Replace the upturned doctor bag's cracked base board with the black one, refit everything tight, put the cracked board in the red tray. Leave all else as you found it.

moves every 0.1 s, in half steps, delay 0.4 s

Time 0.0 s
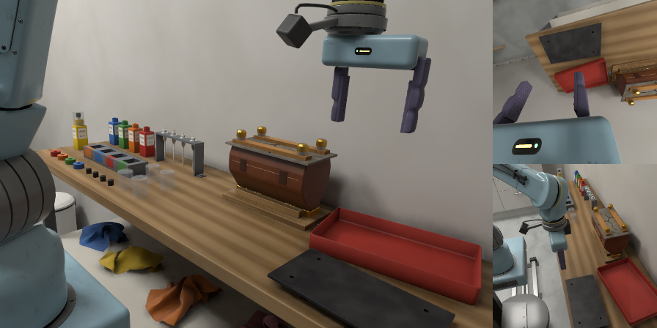C517 R531517351500600500427501568072e452446343

hold
B500504500
B500516500
B500531500
B500544500
B500552500
B500555500
B500553500
B499546499
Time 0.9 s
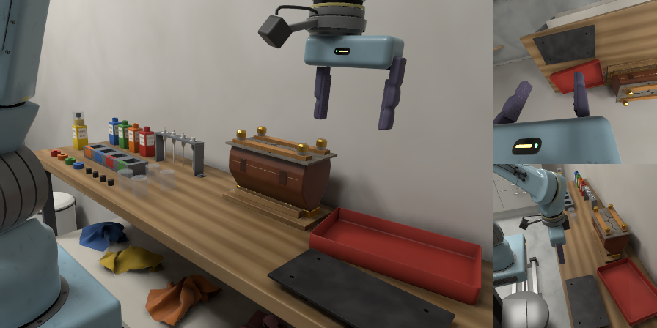C517 R525517357500600500427500568072e447446347

B499535499
B501520500
hold
hold
hold
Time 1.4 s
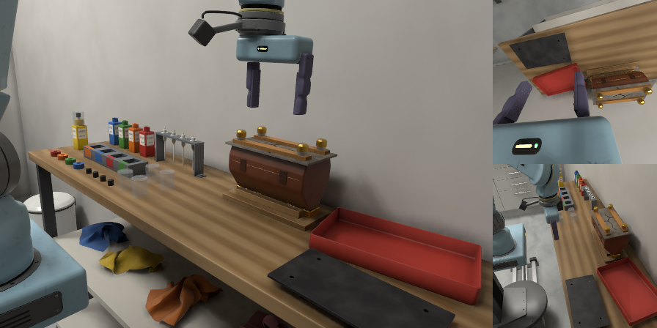C517 R504517376501600499427501568072e426446366

hold
hold
hold
hold
hold
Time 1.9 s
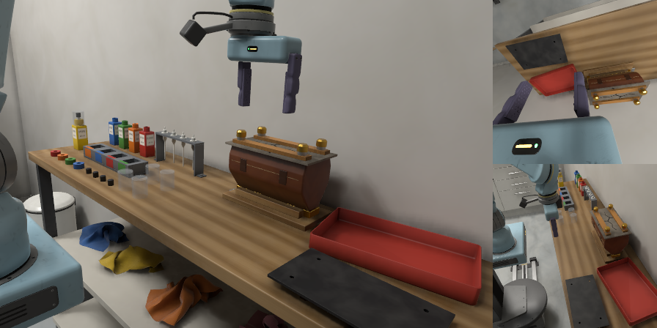C517 R502517378500600500427501568072e423446370

R500502500e503494499
Re504486500
Re507480499
Re508474497
Re510468498
Re512466499
Re514466497
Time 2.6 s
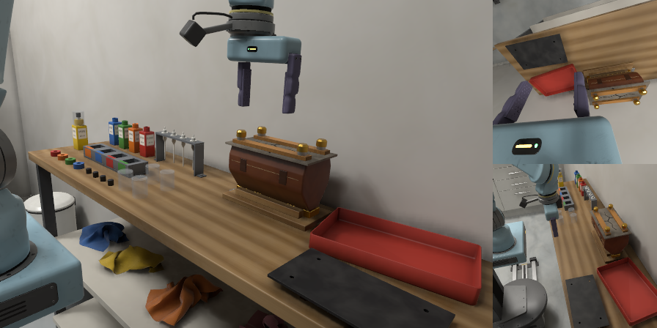C517 R502517378500600500427501568072e423445370

Re514466497
Re514468497
R500500500e512474499
Re509478500
R500498500
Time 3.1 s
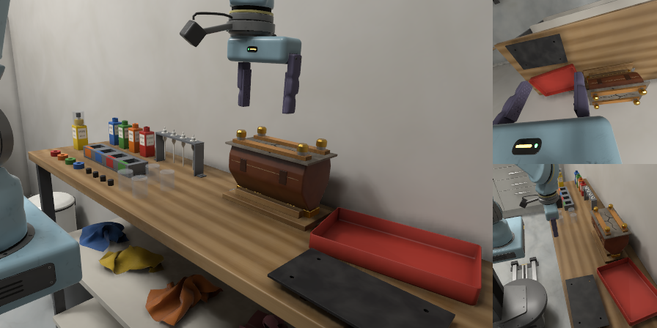C517 R502517378500600500427500568072e426437369

Re503492499
hold
hold
hold
hold
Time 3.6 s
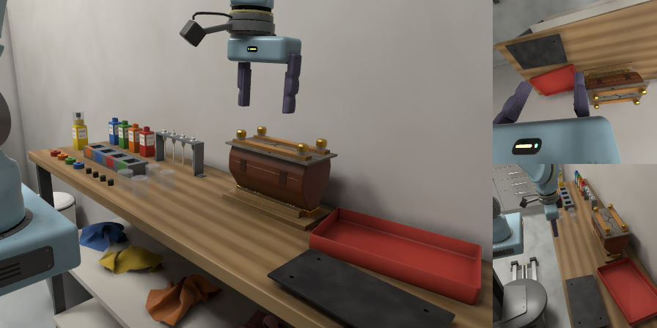C517 R502517378500600500427500568072e429430369

R502502516500520500462
R503506532500542500500
R503508547500560500500
R505510559500574500500
R505512563500582500500
R507514564500582500500
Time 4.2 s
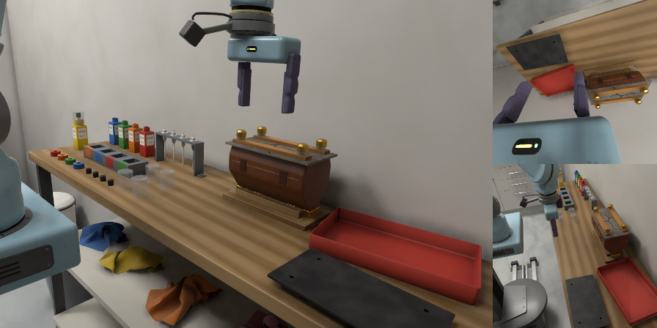C517 R502517379500600500431501572069e429430369

R507512560500582500500
R507512560500586500500
R507512560500588500500
R507514558502588501500
R506514557502588501500
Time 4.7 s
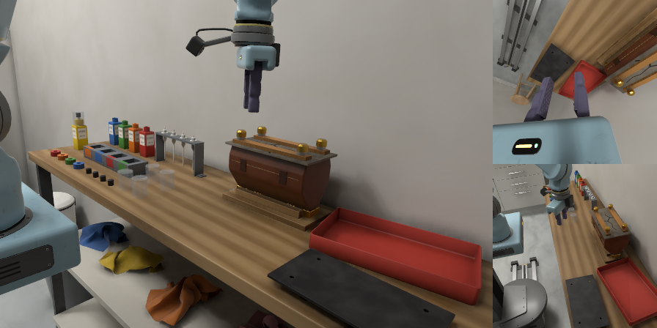C517 R504520393500600499484501599034e433431376

R505512554500590500500
R502512555500592500500
R502514555500590500500e511512535
R498514554500592500500
R498514554500596500500
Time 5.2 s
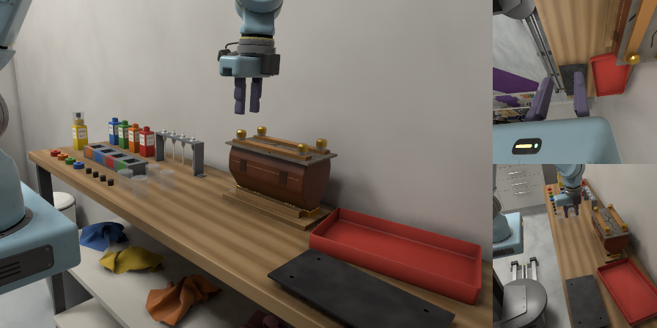C517 R506524410500600500567500574034e438434386

R494514554500594500500
R493514556500594500500
R490514557502594501500
R488516558502594501500
R488514558500594500500
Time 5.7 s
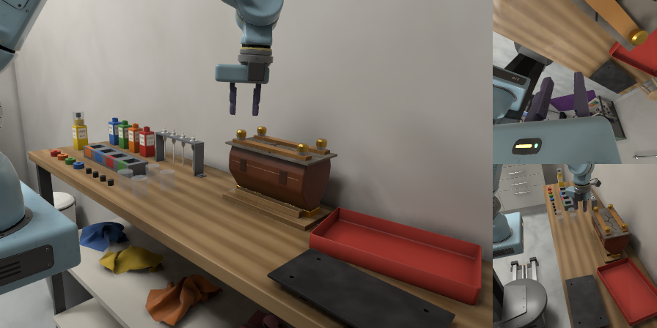C517 R506528426500600499600500495034e440437398

R488512547500574500500
R490508533500552500500
R494504524500538500500e497506516
R494504524500534500500
R495506522500534500500e486510533
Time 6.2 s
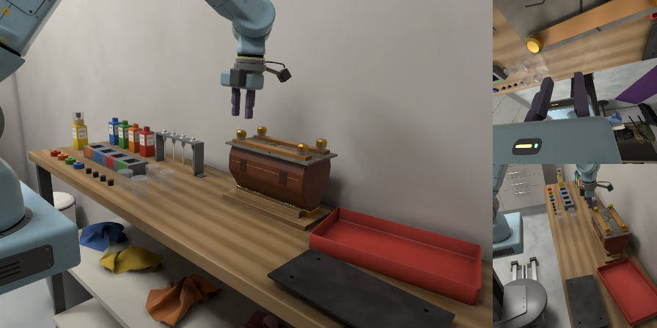C517 R504532441500600500559500420034e438442412

R494508524500536500500e471522561
R492508527500538500500e458532580
R495504522500528500500e465528565
R498500510500512500500
hold
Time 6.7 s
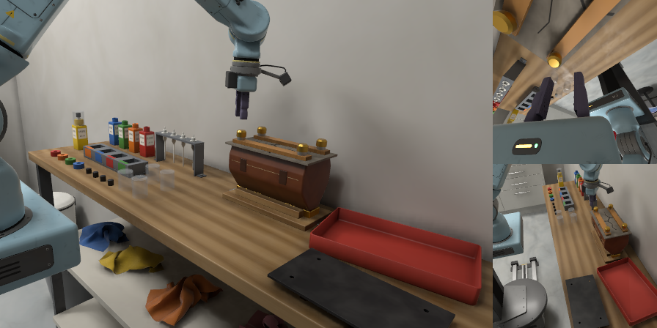C517 R502533449500600500522500403034e436444419

hold
hold
hold
hold
hold
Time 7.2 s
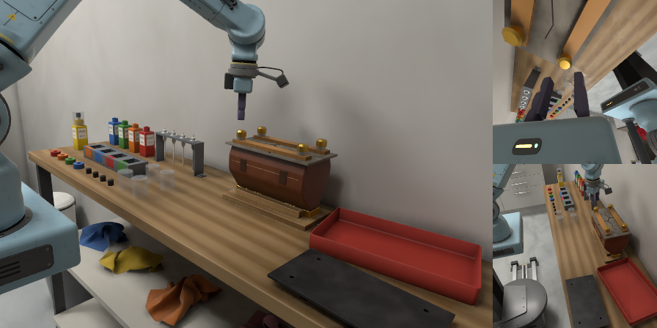C517 R501534453500600500503500400034e430449432

R504524502e502514516
R505546502e504530535
R505554504e502534540
R502544505e500532535
R500526504
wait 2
